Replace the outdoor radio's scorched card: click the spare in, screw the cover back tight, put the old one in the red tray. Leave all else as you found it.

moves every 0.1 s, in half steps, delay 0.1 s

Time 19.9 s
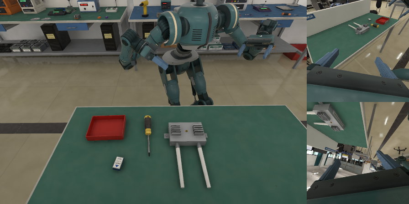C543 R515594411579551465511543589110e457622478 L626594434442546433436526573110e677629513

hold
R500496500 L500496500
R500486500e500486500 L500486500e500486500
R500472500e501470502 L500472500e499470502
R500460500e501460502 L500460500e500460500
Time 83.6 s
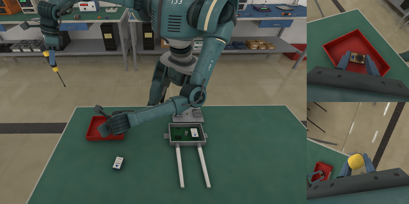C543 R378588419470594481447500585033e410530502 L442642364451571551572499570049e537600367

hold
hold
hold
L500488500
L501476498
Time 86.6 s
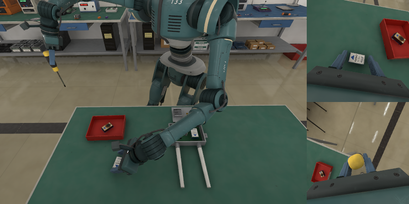C543 R378588419470594481447500585033e410530502 L461642320434573515521500598063e555600359

hold
hold
L500500500500500500460
L500500500500500500460
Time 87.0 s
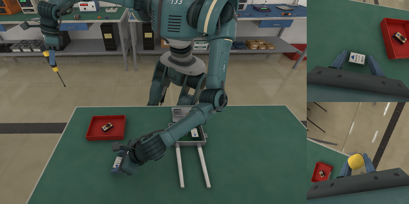C543 R378588419470594481447500585033e410530502 L460643320434573515521500598061e555600360

L500500500500500500460
L500500500500500500460
L500500500500500500490
L500500500500500500490
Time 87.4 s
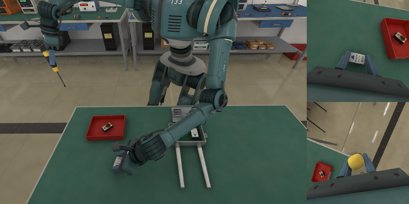C543 R378588419470594481447500585033e410530502 L460643320434573515521500598045e555600360

L499496498500500500490
L499494498
L502486499
L500476500
L500472500
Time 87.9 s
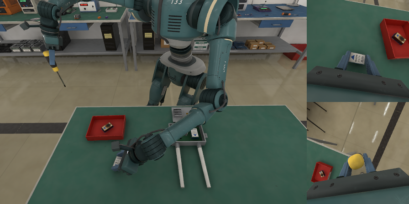C543 R378588419470594481447500585033e410530502 L461641320434573515521500598045e556599359

L500476500
L500484500
hold
hold
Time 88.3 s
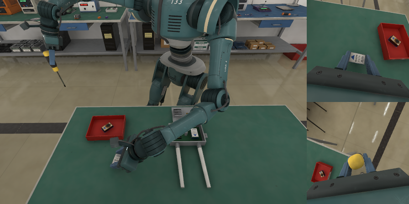C543 R378588419470594481447500585033e410530502 L460636320434573515521500598045e556599358

hold
L500488500
L500476500
L500460500
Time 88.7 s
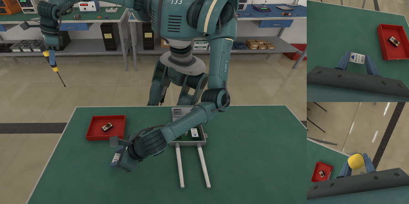C543 R378588419470594481447500585033e410530502 L460634319434573515521500598045e557598357

L500450500e500492494
L500454500
L501470502
L500486500
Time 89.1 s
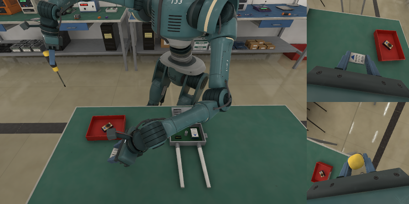C543 R378588419470594481447500585033e410530502 L461625320434573515521500598045e557596356

hold
L500500500
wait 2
B498503504
B495508511
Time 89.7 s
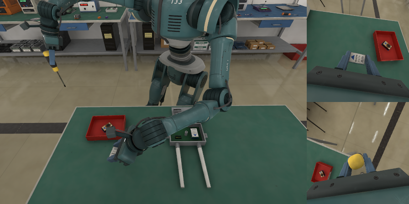C543 R378588419470594481447500585033e410530501 L461624319434573515521500598045e558596356

B492513518
B488517525
B485522531
B482526537
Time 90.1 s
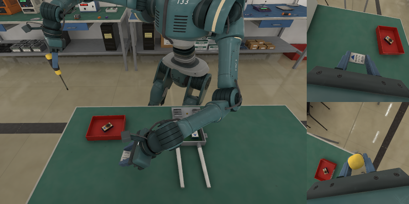C543 R388588408471594480441500581033e416530490 L477624314433573511515500599045e574596356

B480529542
B478532546
B476534549
B476534550
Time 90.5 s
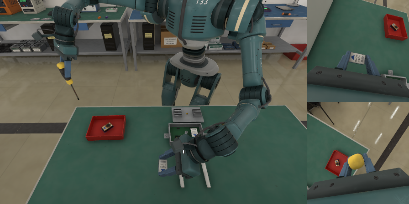C543 R412588386474594476431500573033e430530471 L513624304432573502502500600045e604596359

B475535552
B475534551
B476533549
B478531546
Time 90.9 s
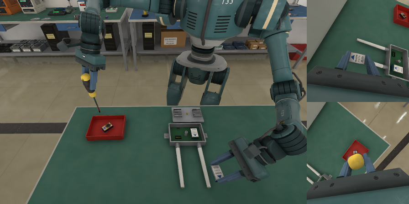C543 R444588365478594472421499561033e448530451 L556624300432573491486500599045e638596369

B480529543
L498500501499500498500 B482527539
B485523533
B488518526
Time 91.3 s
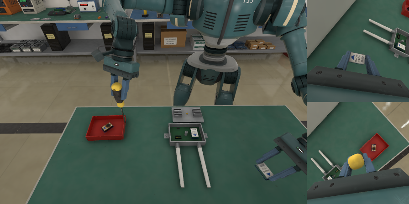C543 R472588351482594470414499550033e464530438 L592624301435574482474500597045e663596379

B491513519
B494509513
hold
hold
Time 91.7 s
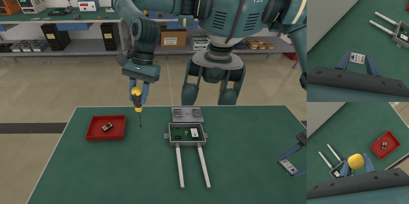C543 R484588347483593469411499546033e470530434 L606624303436574479469500595045e671596383

hold
hold
hold
hold
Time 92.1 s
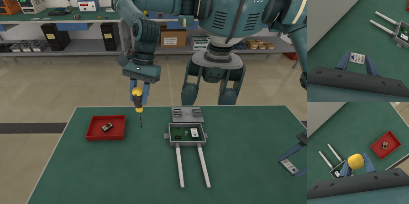C543 R484588347483594469411500546033e470530435 L605624303436574479469500595045e670596383

hold
L484502511500502500500
L463502523500504500500
L435506536500508500500
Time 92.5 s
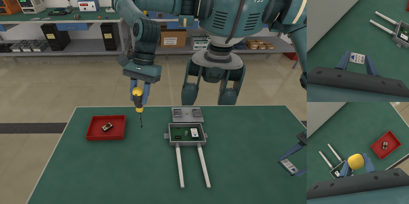C543 R484588347483594469411500546033e470530435 L603624305436574480470500595045e669597384

L415506546500510500500
L403508555500510500500
L400508558500512500500e451520509
L400508558501512502500
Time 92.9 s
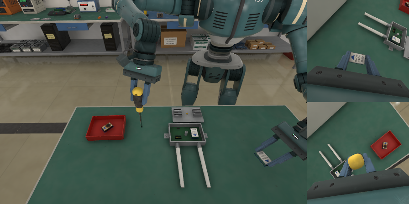C543 R484588347483594469411500546033e470530435 L584626315434574484477500597045e661601385

L400508558501512502500
L401508556500512500500
L401508556500510500500
L399508556500510500500e434506510
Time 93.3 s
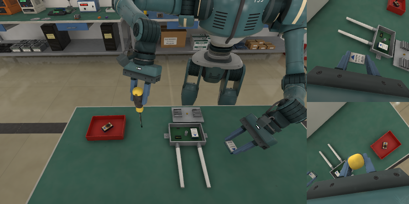C543 R484588347483594469411500546033e470530435 L562628328433574491486500599045e649603386

L400508558501512502500e430504511
L400508558501512502500e432498510
L401508556500512500500e432492510
L407516554500510500500
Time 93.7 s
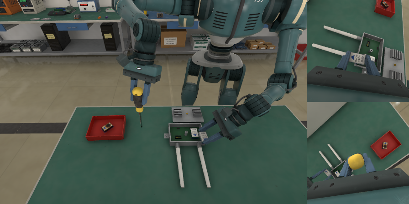C543 R484588347483594469411500546033e470530435 L542630339432573496493499600045e638603388

L418524547500508500500
L441526535500506500500
L464524520500504500500
L486516508
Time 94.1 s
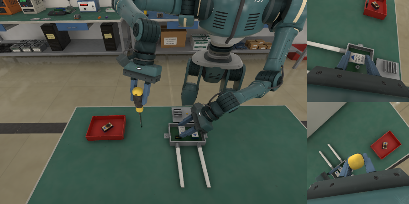C543 R484588347483594469411500546033e470530435 L524635349432574501501499600045e624600390

L497506503
hold
hold
L499508502500502500500
